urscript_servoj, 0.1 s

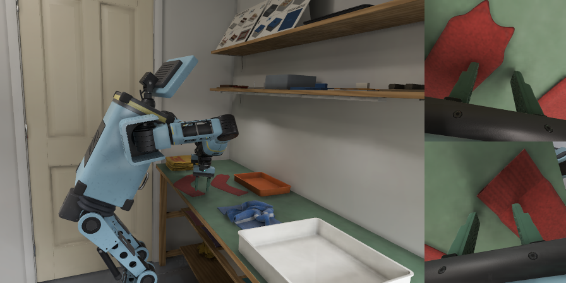R joints 126 10 -121 106 -82 59 16, 397 -17 824, -7 1 -100, -95 29 7, 48. L joints 119 45 -113 105 -90 72 -47, 470 230 828, -7 0 -100, 96 -29 -7, 48. Torso joints 411. Base. Camera -155 -1409 1341, 39 90 -17, 92 -39 4
servoj([2.2067, 0.1753, -2.1119, 1.8433, -1.4384, 1.0242, 0.2878]) # right
rq_move(144) # right
servoj([2.0787, 0.7797, -1.9641, 1.8401, -1.5735, 1.2524, -0.8158]) # left
rq_move(145) # left
set_torso([0.411])
set_base([0.000, 0.000, 0.0000])

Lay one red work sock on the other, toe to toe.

servoj([2.2010, 0.1735, -2.1153, 1.8401, -1.4438, 1.0206, 0.2890]) # right
servoj([2.0728, 0.7780, -1.9656, 1.8371, -1.5784, 1.2479, -0.8157]) # left
set_base([0.000, 0.000, -0.0007])
